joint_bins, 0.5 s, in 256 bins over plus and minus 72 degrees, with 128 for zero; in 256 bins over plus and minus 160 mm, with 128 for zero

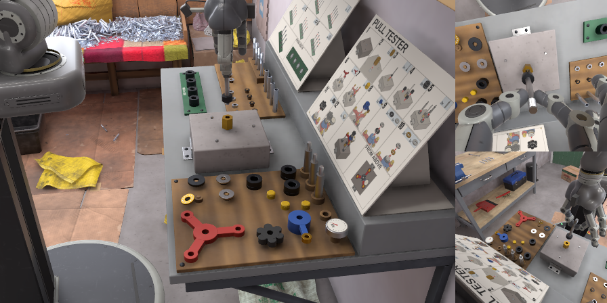R joints 21 12 13 119 -14 55 -93, 506 -51 237, 2 5 -100, 35 94 5, 6, tips 0 -16 176, 30 96 176, 0 13 178, -30 98 175. Torso joints 777. Camera 220 -1124 716, 22 81 -55, 97 -26 0

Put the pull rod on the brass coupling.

131 137 128 128 133 122 125 0 128 128 128 128 128 128 128 128 128 128 128 128 128
